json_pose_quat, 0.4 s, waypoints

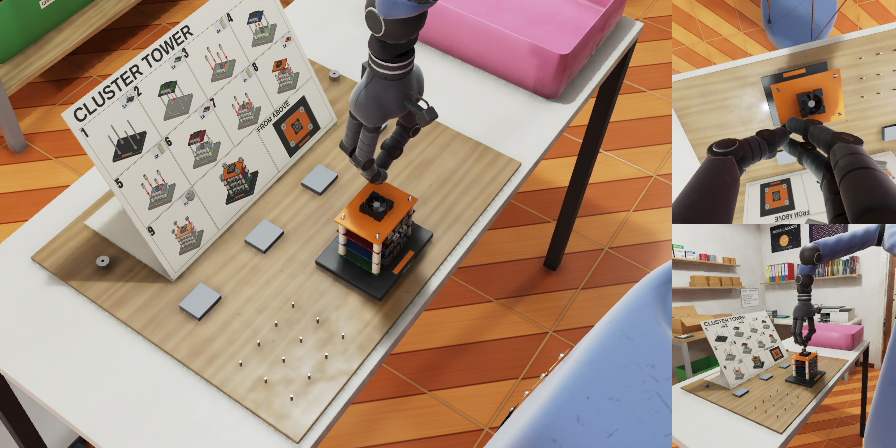R 589 -80 154, 0 4 -100, -5 100 4, 0, tips 0 -5 173, 15 12 178, -15 8 177. Camera -79 463 1088, 51 -35 -78, -57 -82 0
{"arm": {"position": [0.589, -0.080, 0.154], "rotation": [0.002, 0.025, -0.999, -0.021], "gripper": 0.000, "thumb": [0.000, -0.005, 0.173], "index": [0.015, 0.012, 0.178], "middle": [-0.015, 0.008, 0.177]}}

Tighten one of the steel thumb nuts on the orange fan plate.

{"arm": {"position": [0.591, -0.079, 0.146], "rotation": [0.004, 0.186, -0.982, -0.025], "gripper": 0.015, "thumb": [0.000, -0.019, 0.176], "index": [0.015, 0.018, 0.178], "middle": [-0.015, 0.018, 0.178]}}
